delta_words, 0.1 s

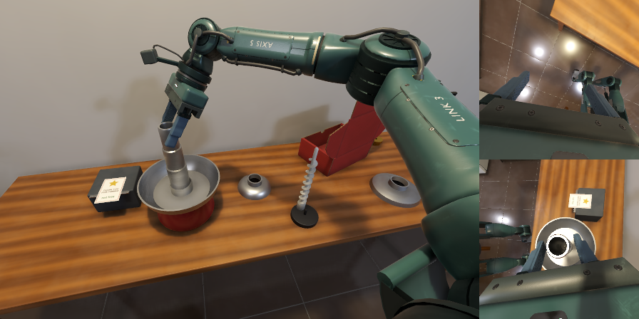R -159 254 404, -48 84 -26, -47 0 88, 55. L -558 246 7, 0 100 0, 91 0 41, 110. Base. Head -24 39. Camera 514, 0 63 78, 100 0 0

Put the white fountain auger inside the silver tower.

R up 1 open 11 L right 0 B500500500 E500500
